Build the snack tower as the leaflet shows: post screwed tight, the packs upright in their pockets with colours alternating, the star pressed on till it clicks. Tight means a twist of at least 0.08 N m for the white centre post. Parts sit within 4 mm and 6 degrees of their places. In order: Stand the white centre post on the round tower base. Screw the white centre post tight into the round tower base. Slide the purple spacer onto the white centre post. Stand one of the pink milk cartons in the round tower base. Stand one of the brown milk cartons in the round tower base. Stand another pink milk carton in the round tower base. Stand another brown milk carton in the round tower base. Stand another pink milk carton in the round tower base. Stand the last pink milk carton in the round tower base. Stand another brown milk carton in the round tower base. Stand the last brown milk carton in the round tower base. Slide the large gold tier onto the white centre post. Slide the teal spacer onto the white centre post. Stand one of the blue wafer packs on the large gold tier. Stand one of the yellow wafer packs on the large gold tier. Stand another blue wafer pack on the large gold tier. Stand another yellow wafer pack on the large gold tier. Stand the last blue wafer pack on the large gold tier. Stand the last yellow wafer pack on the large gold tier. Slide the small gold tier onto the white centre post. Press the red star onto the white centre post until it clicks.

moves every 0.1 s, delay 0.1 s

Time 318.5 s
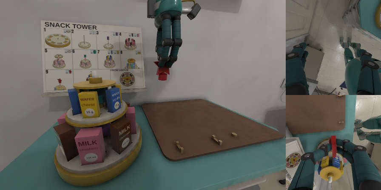C518 R512500320501600500516500401004t500490644i512511646m488511646e586439315 L405489222500600500582500557126t500575645i512426647m488426647e390448151 E465518

R447484498e449489506
R448484498500501500500e449488501
R448483498
R448485498500501501500i500482491m500481491
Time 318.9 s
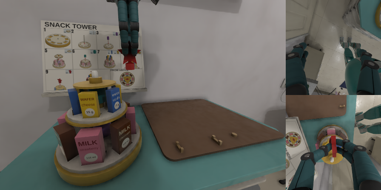C518 R489492318501600500516499401004t500490644i512511646m488511646e563435318 L405489222500600500582500557126t500575645i512426647m488426647e390448151 E465518

R451488498
R465500499
R480512499
R493512500
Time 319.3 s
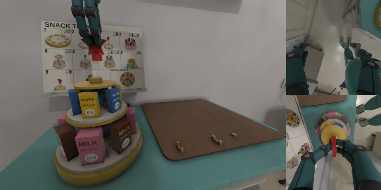C518 R469488317501600499515499401004t500490644i512511646m488511646e544434316 L405489222500600500582500557126t500575645i512426647m488426647e390448151 E465518

R499505500
hold
hold
hold
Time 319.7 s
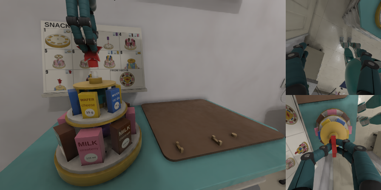C518 R467491317500600499515499401004t500490644i512511646m488511646e542435316 L405489222500600500582500557126t500575645i512426647m488426647e390448151 E465518

R500502500499500500500
R501504500497500499500
R501505501495500499500
R500505501496500499500
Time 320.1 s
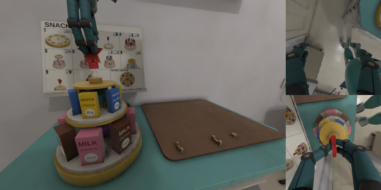C518 R467493317501600496515496401004t500490644i512511646m488511646e542436317 L405489222500600500582500557126t500575645i512426647m488426647e390448151 E465518

R500505500
R500506499
R501506500
R500505500
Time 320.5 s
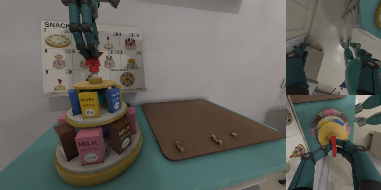C518 R467495317502600494515494401004t500490644i512511646m488511646e541438317 L405489222500600500582500557126t500575645i512426647m488426647e390448151 E465518

R500505500
R500505500
R500505501
R500504500
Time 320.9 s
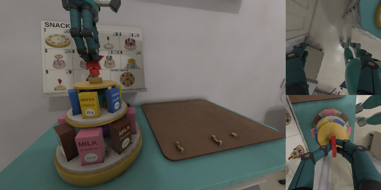C518 R467497317501600494515494401004t500490644i512511646m488511646e541439318 L405489222500600500582500557126t500575645i512426647m488426647e390448151 E465518

R500500500
hold
R500500500
hold
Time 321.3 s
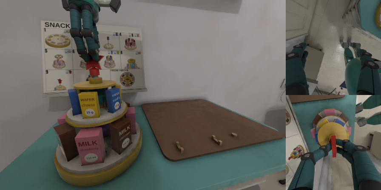C518 R467497317502600494515494401004t500490644i512511646m488511646e541439318 L405489222500600500582500557126t500575645i512426647m488426647e390448151 E465518

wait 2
R500501500t500521489
R500503500
R500505500
R500508500
R501510500
R501510500
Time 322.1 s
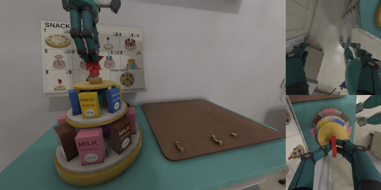C518 R467497318501600494515494401004t500490644i512511645m488511646e541439318 L405489222500600500582500557126t500575645i512426647m488426647e390448151 E465518

hold
Rt500522487i500483492m500483492
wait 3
R501504500
R501500500
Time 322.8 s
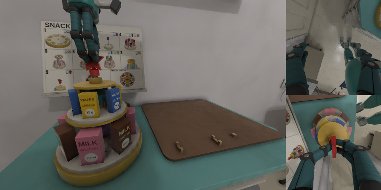C518 R467498318501600494515494401004t500490644i512511645m488511645e541439318 L405489222500600500582500557126t500575645i512426647m488426647e390448151 E465518

R500499500
R500498500
hold
hold
hold
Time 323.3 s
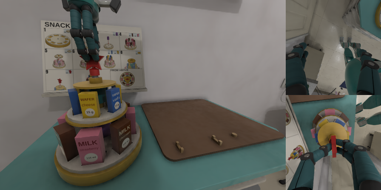C518 R467497318502600494515494401004t500490644i512511645m488511646e541439318 L405489222500600500582500557126t500575645i512426647m488426647e390448151 E465518

R500500499t500512495i500491497m500491497
R500498499t500500499i500499500m500499500
R501487500t500499500i500501500m500501500
R503475498t500501499i500500499m500500499
R515470488t500501499i500501499m500501499
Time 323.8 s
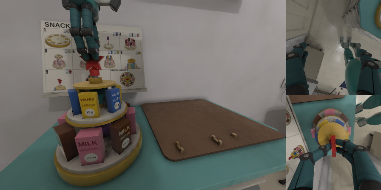C518 R467495317502600494515494401008t500488645i512512646m488512646e541438318 L405489222500600500582500557126t500575645i512426647m488426647e390448151 E465518

R529474477t500499499i500503500m500503500
R537479471t500488501i500512501m500512501
R538485470t500478501i500520501m500520501
R533490475t500480501i500518501m500519501
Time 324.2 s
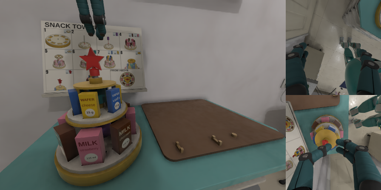C518 R478483309501600494515494401014t500485644i512516646m488516646e552432316 L405489222500600500582500557126t500575645i512426647m488426647e390448151 E465518

R525493481i500512500
R513496490t500494500i500506500
R504499497
hold
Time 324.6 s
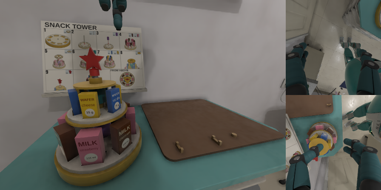C518 R489480301501600494515494401052t500465645i512534646m488534647e562430315 L405489222500600500582500557126t500575645i512426647m488426647e390448151 E465518

hold
hold
hold
hold
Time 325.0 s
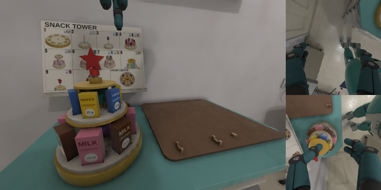C518 R489480301502600494515494401053t500464645i512535646m488535647e562430315 L405489222500600500582500557126t500575645i512426647m488426647e390448151 E465518

hold
hold
hold
hold
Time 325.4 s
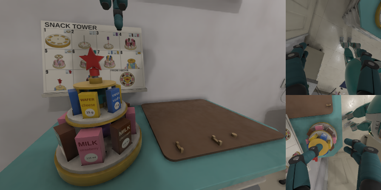C518 R489480301502600494515494401053t500464645i512535646m488535647e562430315 L405489222500600500582500557126t500575645i512426647m488426647e390448151 E465518

hold
hold
hold
hold
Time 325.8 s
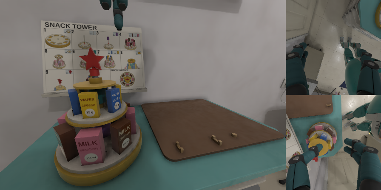C518 R489480301502600494515494401053t500464645i512535646m488535647e562430315 L405489222500600500582500557126t500575645i512426647m488426647e390448151 E465518

done
